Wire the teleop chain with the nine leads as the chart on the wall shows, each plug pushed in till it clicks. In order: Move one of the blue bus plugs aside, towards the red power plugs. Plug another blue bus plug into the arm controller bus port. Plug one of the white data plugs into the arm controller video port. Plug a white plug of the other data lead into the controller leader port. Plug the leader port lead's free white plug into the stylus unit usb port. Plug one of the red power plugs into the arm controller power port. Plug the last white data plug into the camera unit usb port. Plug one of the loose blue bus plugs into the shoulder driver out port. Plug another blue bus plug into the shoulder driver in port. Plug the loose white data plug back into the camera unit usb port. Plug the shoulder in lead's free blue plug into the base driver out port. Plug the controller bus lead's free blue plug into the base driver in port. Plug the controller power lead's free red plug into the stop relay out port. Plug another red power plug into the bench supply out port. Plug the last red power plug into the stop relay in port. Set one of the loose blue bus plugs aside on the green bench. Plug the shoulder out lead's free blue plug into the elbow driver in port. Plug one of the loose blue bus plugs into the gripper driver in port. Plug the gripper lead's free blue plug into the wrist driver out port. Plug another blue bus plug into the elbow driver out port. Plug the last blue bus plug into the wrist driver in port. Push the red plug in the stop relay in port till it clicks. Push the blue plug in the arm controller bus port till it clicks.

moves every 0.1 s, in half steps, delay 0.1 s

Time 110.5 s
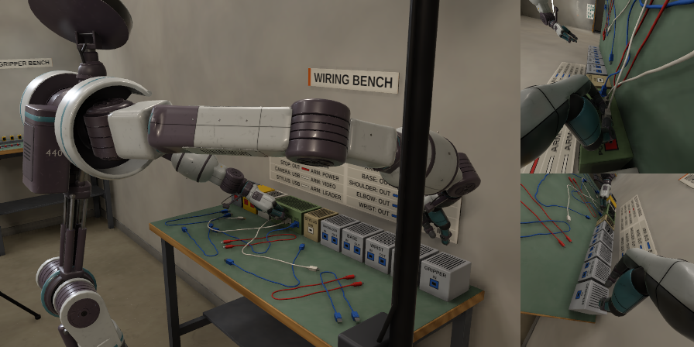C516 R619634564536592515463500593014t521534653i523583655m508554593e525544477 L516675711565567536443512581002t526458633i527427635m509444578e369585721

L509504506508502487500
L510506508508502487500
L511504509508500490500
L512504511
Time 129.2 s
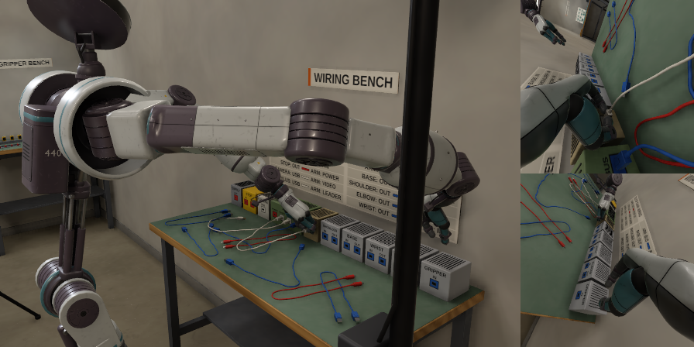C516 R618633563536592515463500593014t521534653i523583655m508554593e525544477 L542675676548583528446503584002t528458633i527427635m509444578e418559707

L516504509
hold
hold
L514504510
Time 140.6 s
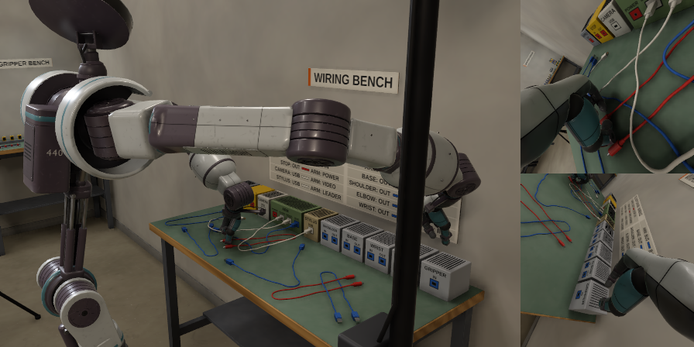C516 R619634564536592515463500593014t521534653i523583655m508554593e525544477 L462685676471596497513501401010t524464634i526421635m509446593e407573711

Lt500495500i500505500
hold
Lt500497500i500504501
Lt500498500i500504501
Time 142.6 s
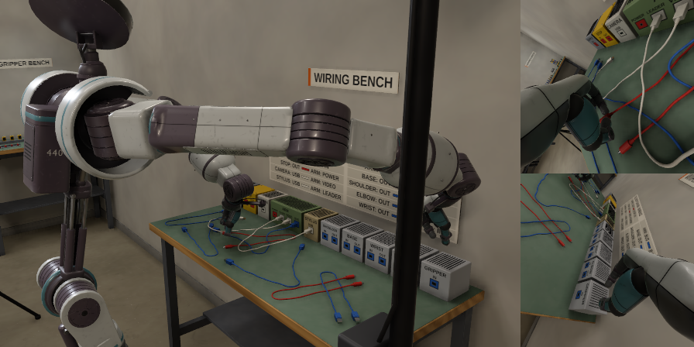C516 R619634564536592515463500593014t521534653i523583655m508554593e525544477 L462677676471596497514501401000t524458633i528431635m509446582e405569713

hold
L499486506503510501500t501494498i500505497m500499498e501480504
L497472514503522501500i500506497e494464509
L497466517503540498500e486452515
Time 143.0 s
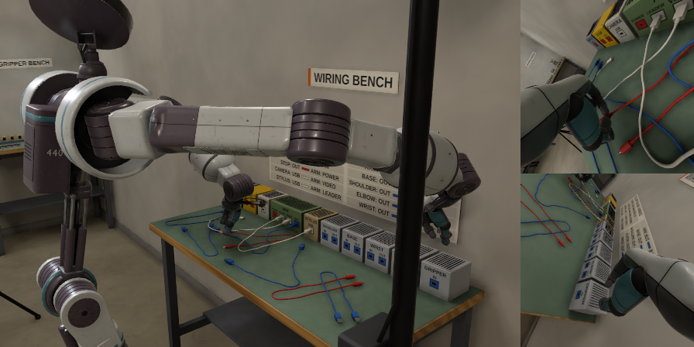C516 R619634564535592515463500593014t521534653i523583655m508554593e525544477 L462677676471596498511502401000t524458633i528431635m509445579e406568713

L496472515502554499500t501492497i501507497e478452517
L493480514502562499500t501491496i501508495e472452519
L494480516502564499500t502490496i502509495e461456521
L495482513502566499500t502488495i502510494e434484530
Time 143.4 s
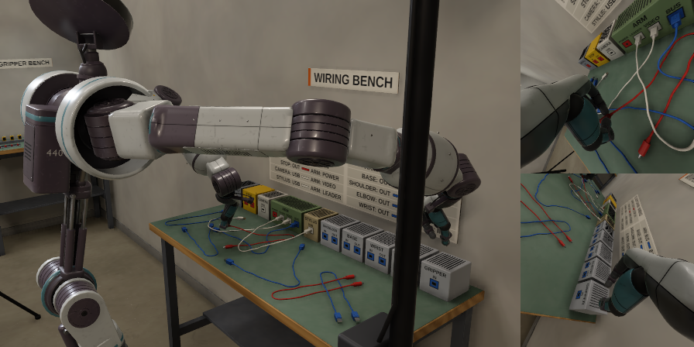C516 R619634564535592515463500593014t521534653i523583655m508554593e525545477 L462671680473596510477504403000t524458634i527431636m509444578e402558716

L496486512502566499500t502487494i502512493e407512537
L499490513501566497500e394522536
L506488515499568496500e392512532
L511492512499568496500e389514529
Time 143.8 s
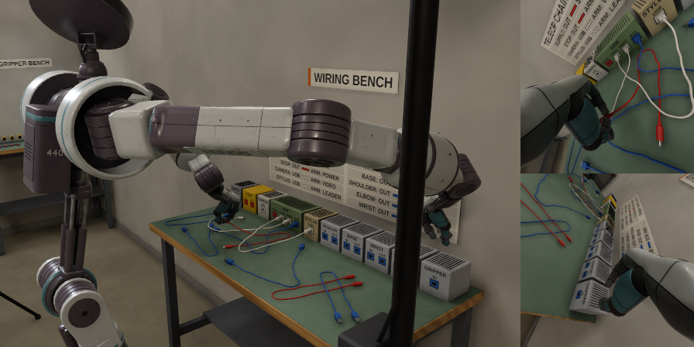C516 R619634564536592515463500593014t521534653i523583655m508554593e525544477 L462667683481595523436505424000t524457633i527431636m509444578e386557722

L518494512500568493500e405498523
L528492513500568493500e431468515
L535494512498568494500e447458511
L544496511497568492500e458464506
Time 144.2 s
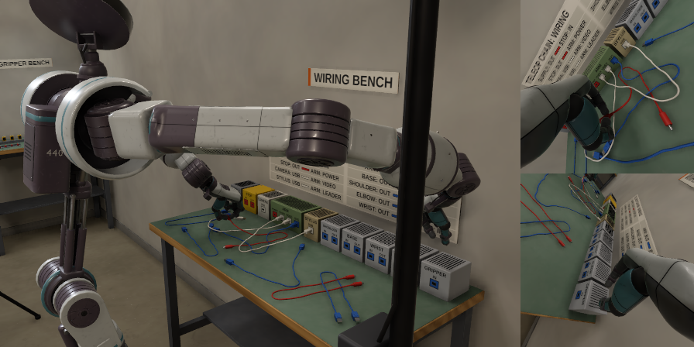C516 R619634564536592515463500593014t521534653i523583655m508554593e525544477 L466665686496595530408508462000t524458633i527431636m509444578e369555726

L551502511497568492500e470472506
L562500513496568491500e491474501
L568504514494568492500e511476498
L575504514494568492500
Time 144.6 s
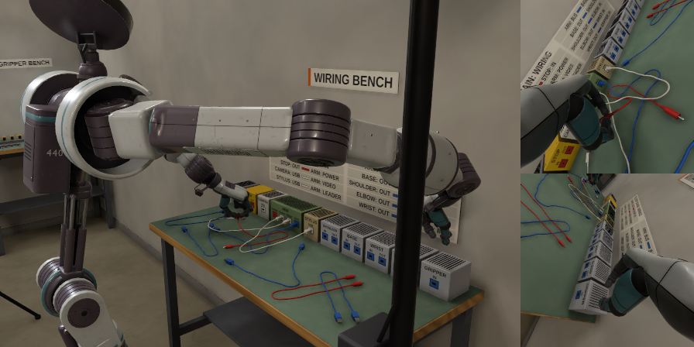C516 R619634564536592515463500593014t521534653i523583655m508554593e525544477 L477665688514595528401512509000t524457633i527431636m509444578e365548727

L578504515493566493500
L577506521493562493500
L575506524493556493500
L567506532494544494500
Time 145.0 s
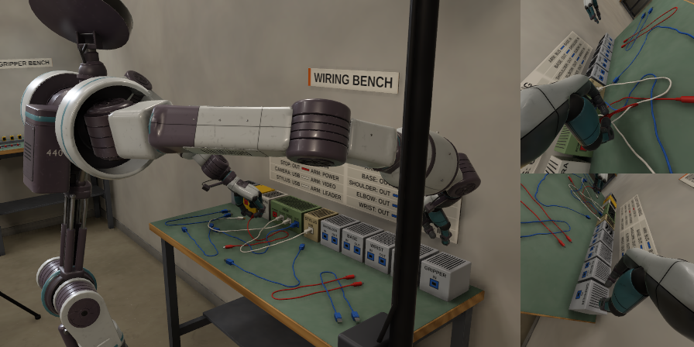C516 R619634564536592515463500593014t521534653i523583655m508554593e525544477 L492666691529594516416517552000t524457633i527431636m509444578e373546726

L560506535494532494500
L547506531495522496500
L536506524496514498500
L520502515
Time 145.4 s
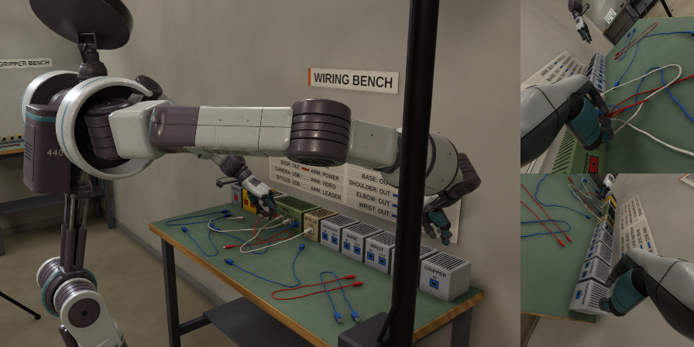C516 R619634564535592515463500593014t521534653i523583655m508554593e525544477 L504667697535594504433521571000t524457633i527431636m509444578e383550723

L506500506499502498500
L500500500t502490495i502511493
Lt501493497i501507495
L499500503t501494498i501507496
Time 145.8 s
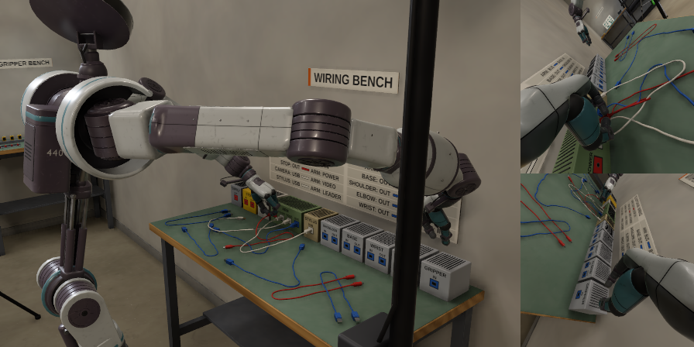C516 R619634564536592515463500593014t521534653i523583655m508554593e525544477 L507667698535593502436523573000t524457633i527431636m509444578e385552723

L496502515t502493497i502508495
L490504531
L483506546499498503500t501492497
L479508555498498504500
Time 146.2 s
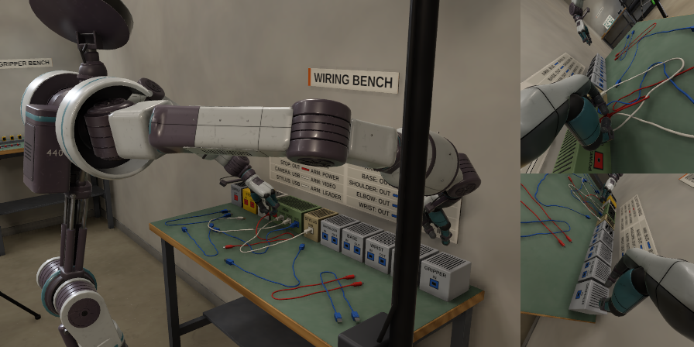C516 R619634564535592515463500593014t521534653i523583655m508554593e525544477 L506668701536593502436523573000t524458633i528431635m509444578e384553723

L482512558
L487520552
L499528537
L510532522
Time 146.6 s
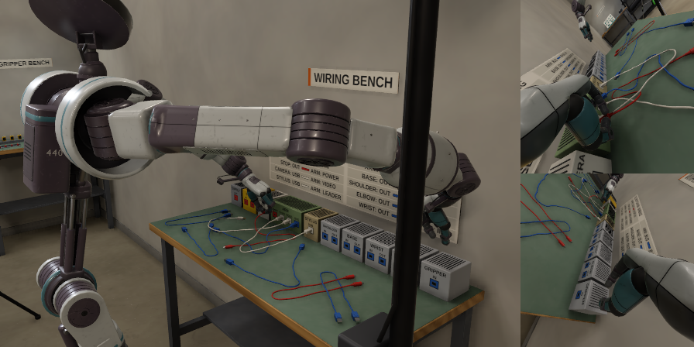C516 R619634564536592515463500593014t521534653i523583655m508554593e525544477 L502670712534594502435522572000t524457633i528431635m509444578e382555724

L513530513
L514520510
hold
L503502501
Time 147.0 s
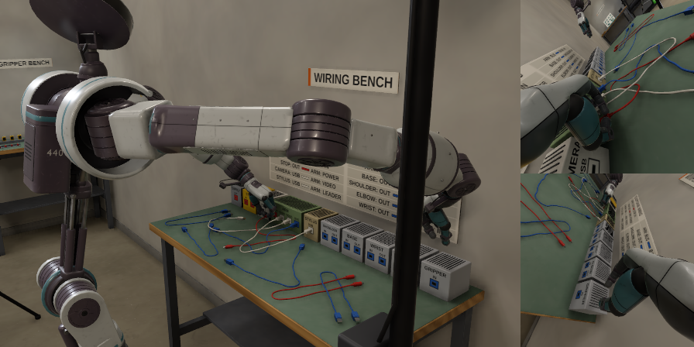C516 R619634564535592515463500593014t521534653i523583655m508554593e525544477 L504676716534594501435522572000t524457633i528431635m509444578e385560722

hold
hold
Lt501491496i501510494
L505500504498498501500t502490496
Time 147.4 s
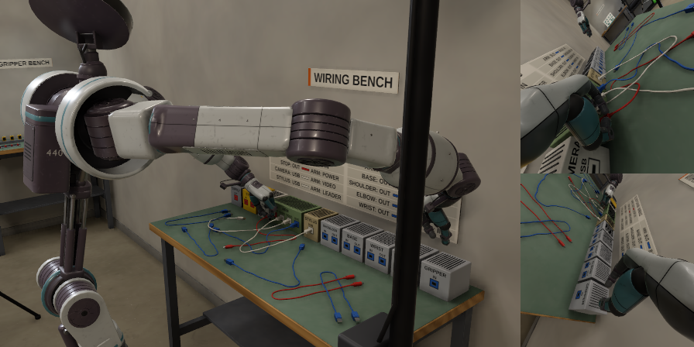C516 R619634564536592515463500593014t521534653i523583655m508554593e525544477 L505676716534594502435522572000t524457633i528431635m509444578e386560722

L507500507i502511494
L509500506499498503500
L509502506
L509498506500502500500
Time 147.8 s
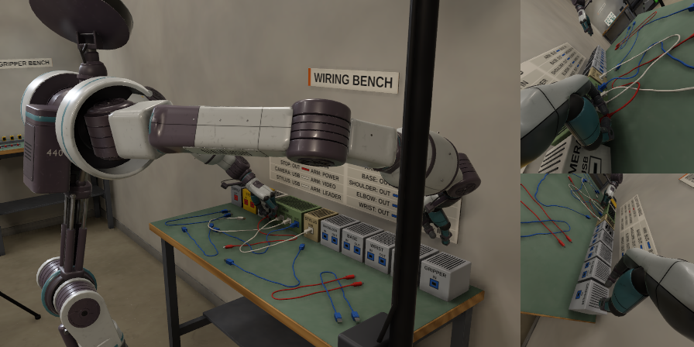C516 R619634564536592515463500593014t521534653i523583655m508554593e525544477 L506676717533594501434522571000t524457633i527431635m509444578e387560722

L509498506500506500500
L510496508503506498500t502487494i503513492
L514496510506506494500t501485493i503515491
L512498511508504490500t500482491i502516489
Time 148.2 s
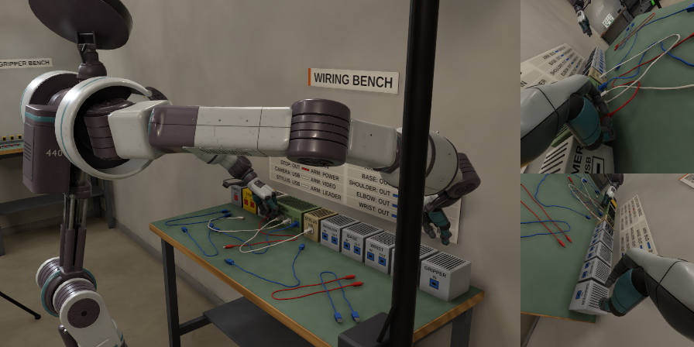C516 R619634564536592515463500593014t521534653i523583655m508554593e525544477 L507676718533594501436522573000t526458634i529432635m509445578e389561721

L515496512509504489500t500479489i501518487
L517496515512504489500t500476487i502520487
L518494517510504490500i503520487
L517496518507500493500
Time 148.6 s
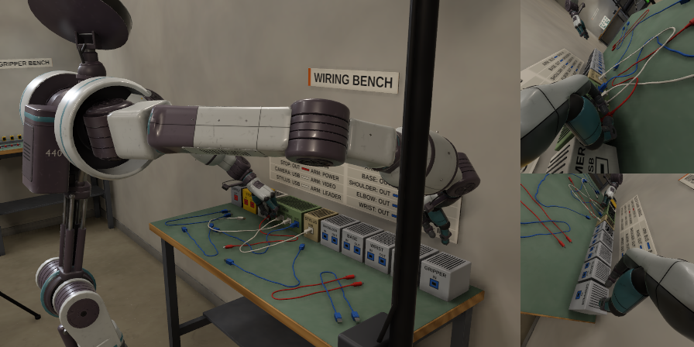C516 R619634564536592515463500593014t521534653i523583655m508554593e525544477 L508676718540592506440521577000t529457634i528432635m509444578e386563722

L518498519504500495500
hold
hold
hold
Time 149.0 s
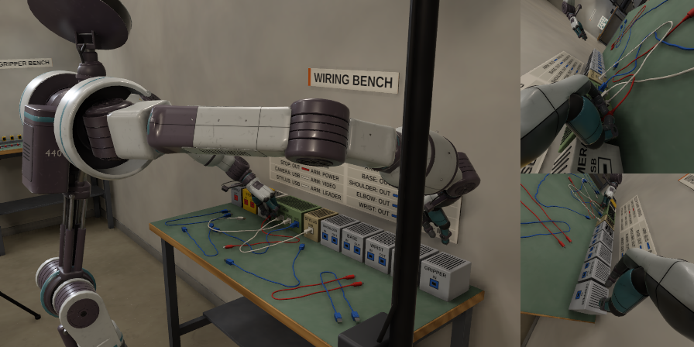C516 R619633563536592515463499593014t521534653i523583655m508554593e525544477 L508676718543590508441521578000t532457634i528432635m509444578e385564722

L509498513498496504500t496479488i504519488
L502498511493494507500t495481490i503516490
L493500504489492512500t495483491i503515491
L485502496487492513500t495484492i503514492
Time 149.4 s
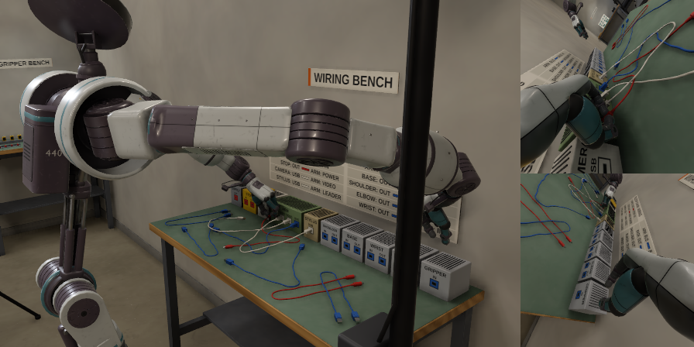C516 R619634564536592515463499593014t521534653i523583655m508554593e525544477 L508676718541591508439521576000t531457634i527432635m509444578e385563722

L475502488488494511500t497485492i503513492
L467502479491496508500t499488493i503512492
L460500474t499492495i502509494
L463496470t499494497i499507496
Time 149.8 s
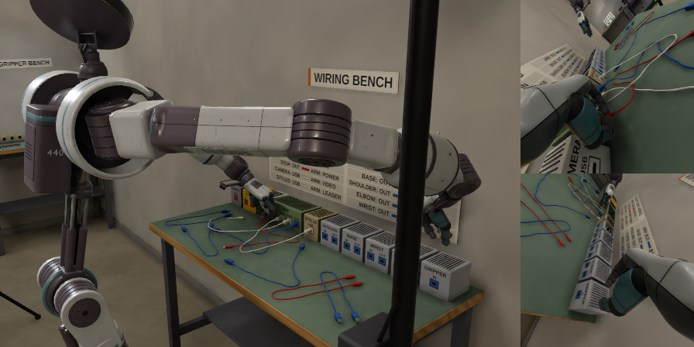C516 R619635564535592515463500593014t521534653i523583655m508554593e525545477 L503676716534594502434522572000t527456634i529431636m509444578e384560723

L467498476498500501500t500495498i499506496
L475498481t501494497i501507496
Lt501493496i502508495
L495500496t501495497i501506496
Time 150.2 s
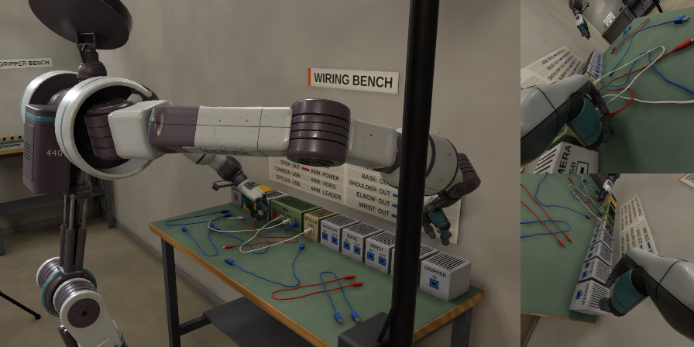C516 R619634564535592515463500593014t521534653i523583655m508554593e525544477 L497676711533594502434522571000t526457633i527431636m509444578e378558724

Lt501495498
hold
hold
L485504506507498503500
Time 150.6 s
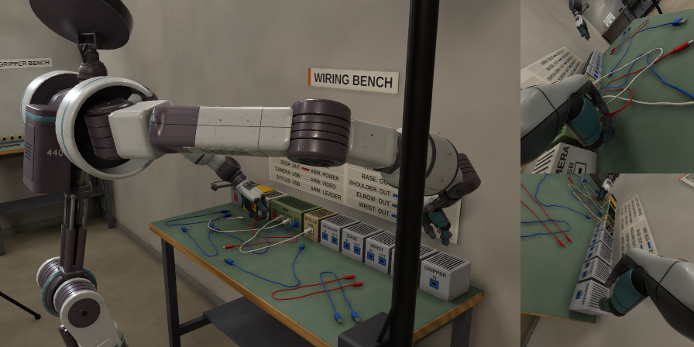C516 R619634564535592515463500593014t521534653i523583655m508554593e525544477 L496676710533594502434522571000t527457633i527431636m509444578e377558725

L469512511513496508500
L455516516518494512500
L452518515522492514500t501493497
L458518514518494512500t501492497i501508496
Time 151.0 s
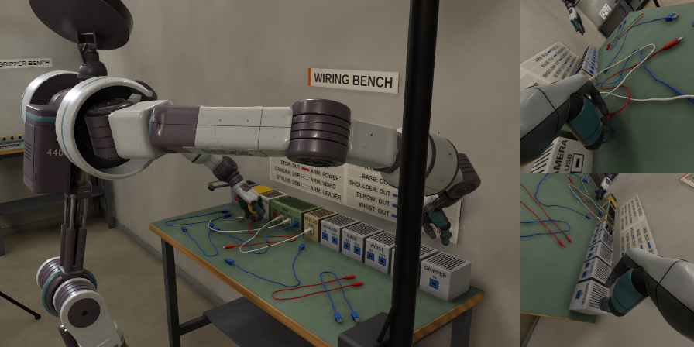C516 R619634564535592515463500593014t521534653i523583655m508554593e525544477 L490678712529595509431514571000t527457633i527431636m509444578e377553725

L471516510514496510500t502490496i502509495
L483510507t501489495i502510494
Lt501491496i502509495
Lt501492497i502508496
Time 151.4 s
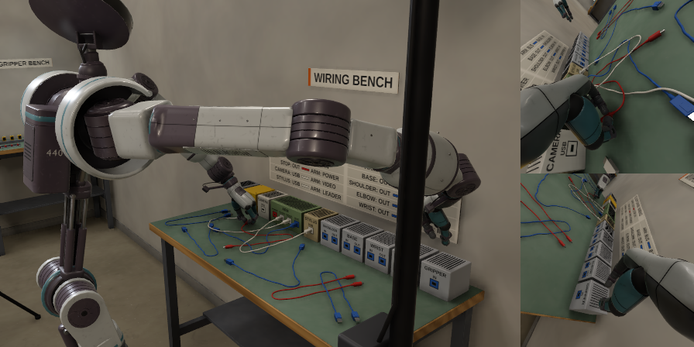C516 R619634564535592515463500593014t521534653i523583655m508554593e525544477 L484682715522596520428502569000t528457633i527431635m509444578e378547725

Lt499495498i501505497
hold
hold
L500502500
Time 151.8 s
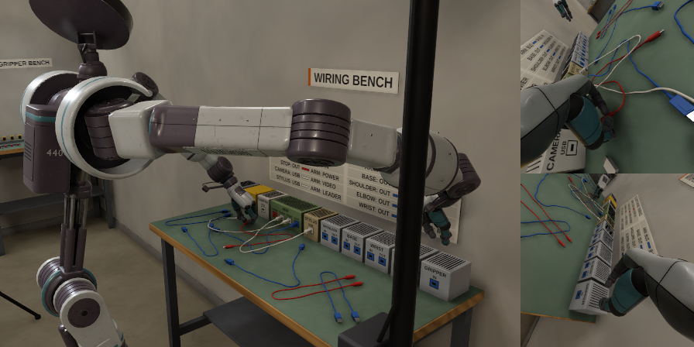C516 R619634564536592515463500593014t521534653i523583655m508554593e525544477 L483682715522596520428502569000t528457634i527431636m509444578e378547725

L500506500
L502512499501500502500
L502514499
L502510499
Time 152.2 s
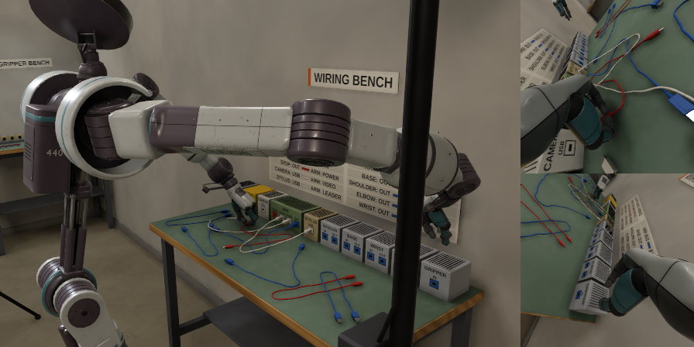C516 R619634564536592515463500593014t521534653i523583655m508554593e525544477 L483683715521596520428501569000t527457634i527431636m509444578e379548725

L500506500
L500502500
hold
hold
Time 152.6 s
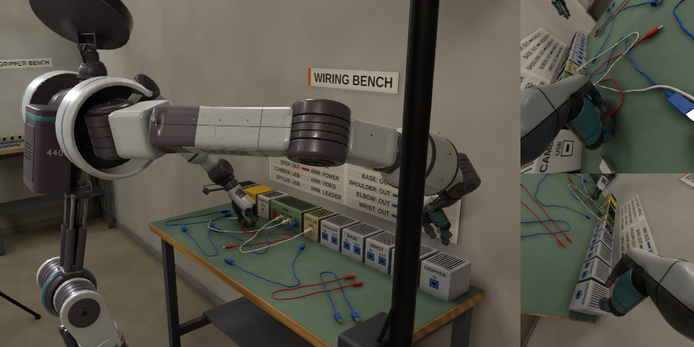C516 R619634564536592515463500593014t521534653i523583655m508554593e525544477 L483684715521596520428501569000t527457634i527431636m509444578e380549724

hold
Lt500497498i501504498
Lt500499500i500501500
Lt500501500i500499500
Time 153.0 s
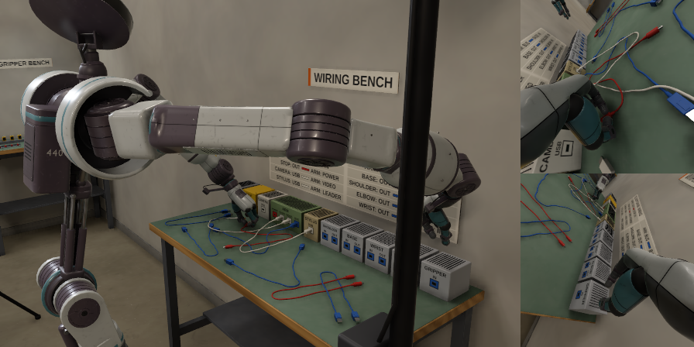C516 R619634564535592515463500593014t521534653i523583655m508554593e525544477 L483684715521596520428501569000t527457633i527431636m509444578e380549724

hold
Lt500501500i500499500
Lt500501500i500499500
Lt500505500i499495500
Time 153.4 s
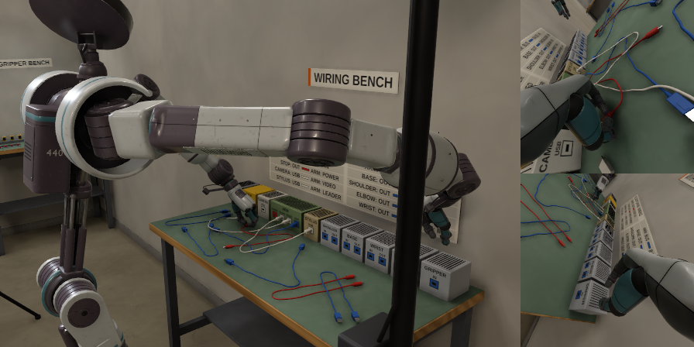C516 R619634564536592515463500593014t521534653i523583655m508554593e525544477 L483684715521596520428501569001t527458634i527429636m509444578e380549724

Lt499508500i499489499m500501506
Lt498509501i499489499m500502509
Lt498505500m500502509
Lt498501499m500500508
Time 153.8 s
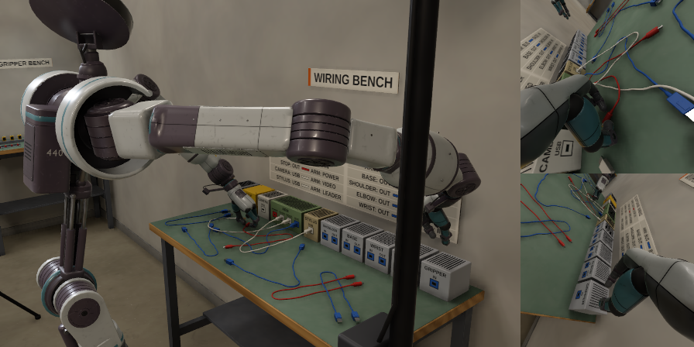C516 R619634564536592515463500593014t521534653i523583655m508554593e525544477 L483684715521596520428501569014t526467634i526418635m509446585e380549724

Lm500499506
hold
hold
L500498500
hold
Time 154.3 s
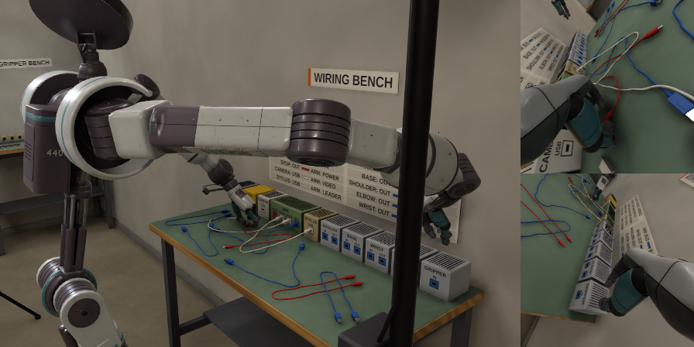C516 R619634564536592515463500593014t521534653i523583655m508554593e525544477 L483684715521596520428501569015t524467633i526417635m509446592e380549724

L500490500500498500500
L500474500
L501452502501500497500
L498438501
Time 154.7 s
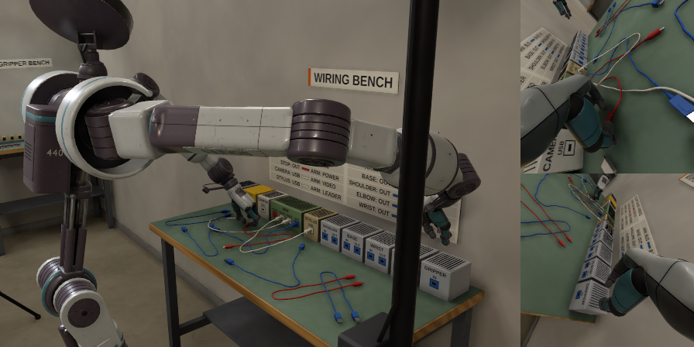C516 R619634564535592515463500593014t521534653i523583655m508554593e525544477 L484682715521596520427501569015t524467633i526417635m509446592e379547725

L498436501
L500444500
L500462500
hold
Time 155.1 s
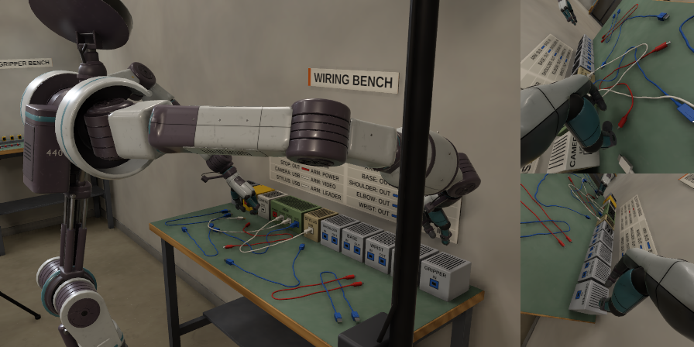C516 R619634564536592515463500593014t521534653i523583655m508554593e525544477 L483670715522595521428502569015t524467633i526417635m509446592e376536725

L501496502
hold
hold
L505496497499492498500
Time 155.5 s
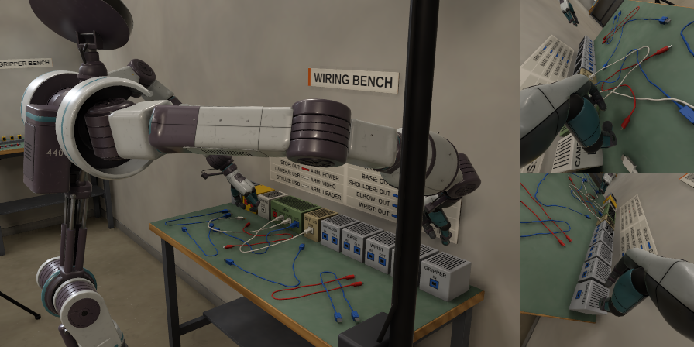C516 R619634564535592515463500593014t521534653i523583655m508554593e525544477 L483668715522595520428502569015t524467633i526417635m509446592e377534724

L509494496498484494500
L511492498498478494500
L507494500498474494500
L503494501501470497500
